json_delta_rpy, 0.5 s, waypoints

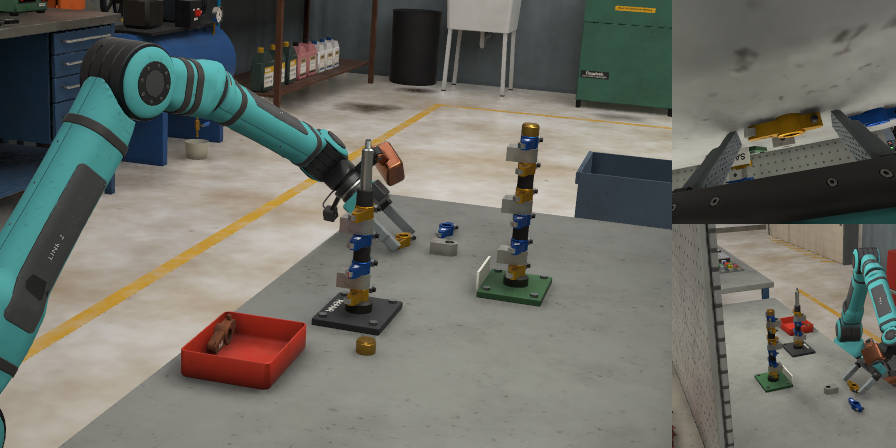R 243 924 18, 73 22 -64, -29 96 0, 105. Camera 1331 -882 615, -55 79 -26, 81 58 5

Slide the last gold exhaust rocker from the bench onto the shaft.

{"arm": {"position": {"x": -0.5, "y": -0.2, "z": 0.5}, "rotation": {"roll": 0.1, "pitch": 0.1, "yaw": 0.0}, "grip": 0.66}}
